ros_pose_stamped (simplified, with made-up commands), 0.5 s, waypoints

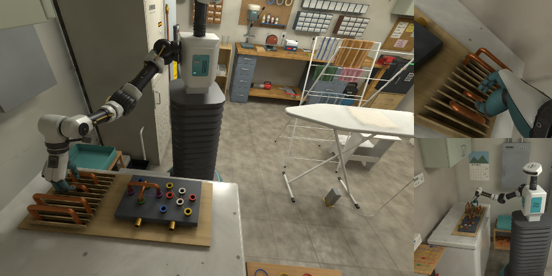R 519 -552 91, -25 7 -97, 93 -26 -26, 27, tips 15 26 124, 24 68 125, 6 68 125, -10 41 66, -21 39 59. Base. Camera 1068 -203 695, -77 21 -61, 20 98 8
pose: {position: {x: 0.5189, y: -0.5525, z: 0.0907}, orientation: {x: -0.788, y: -0.602, z: 0.079, w: 0.102}}
gripper: {position: 0.0271}
thumb: {thumb_x: 0.0152, thumb_y: 0.0257, thumb_z: 0.1241}
index: {index_x: 0.0239, index_y: 0.0678, index_z: 0.1254}
middle: {middle_x: 0.0063, middle_y: 0.0680, middle_z: 0.1253}
ring: {ring_x: -0.0100, ring_y: 0.0407, ring_z: 0.0656}
little: {little_x: -0.0211, little_y: 0.0394, little_z: 0.0593}
base: {forward: 0.0000, left: 0.0000, turn_left: 0.000}

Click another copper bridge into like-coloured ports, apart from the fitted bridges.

pose: {position: {x: 0.5130, y: -0.5504, z: 0.0608}, orientation: {x: -0.788, y: -0.602, z: 0.079, w: 0.102}}
index: {index_x: 0.0234, index_y: 0.0678, index_z: 0.1250}
middle: {middle_x: 0.0063, middle_y: 0.0680, middle_z: 0.1252}
ring: {ring_x: -0.0100, ring_y: 0.0407, ring_z: 0.0652}
little: {little_x: -0.0216, little_y: 0.0394, little_z: 0.0592}
base: {forward: -0.0002, left: 0.0001, turn_left: 0.000}
